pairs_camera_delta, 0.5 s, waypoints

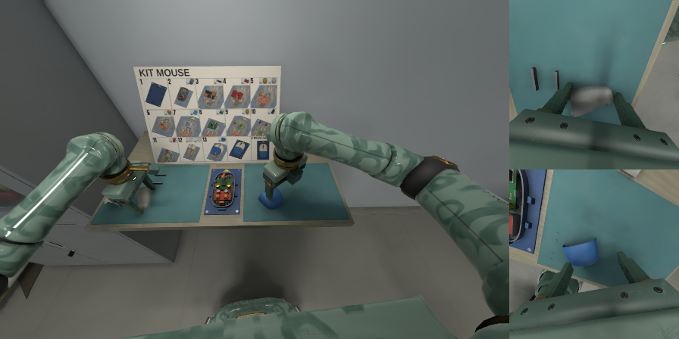R 79 54 511, 0 63 78, 80 -47 38, 82. L -346 92 536, 0 63 78, -7 77 -63, 76. Base. Head -6 51. Camera 487, 0 -63 -77

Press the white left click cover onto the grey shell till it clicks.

R: position x=+0 y=+0 z=+0 | L: position x=+1 y=+1 z=-1 rotation rx=-0.3 ry=+0.4 rz=-0.3 grip=-1 | base forward=+0 left=+0 turn_left=+0.0 | head pan=-0.3 tilt=-0.5
